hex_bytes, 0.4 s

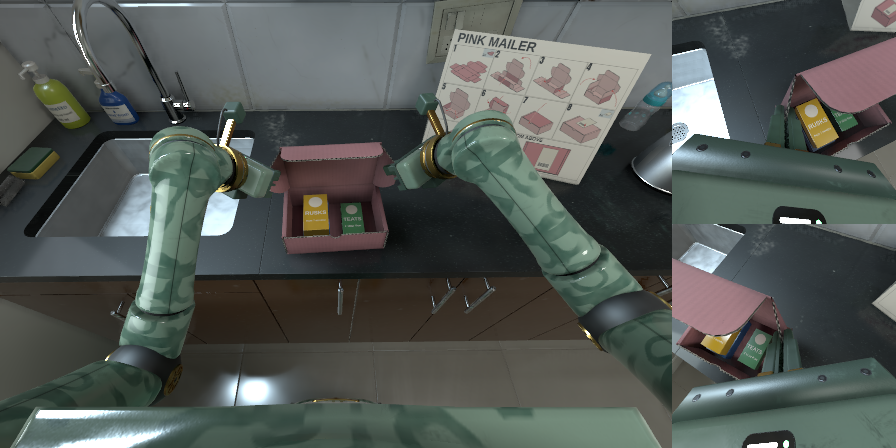R 112 389 416, -39 71 58, 77 -9 63, 2. L -126 389 400, 31 70 65, 86 9 -50, 2. Base. Head 0 54. Camera 1406, 0 81 58, 100 0 0

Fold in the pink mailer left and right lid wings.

7CD79881853E8E8AD2F7980F8AB852A6D8ED56FF78800800800800800
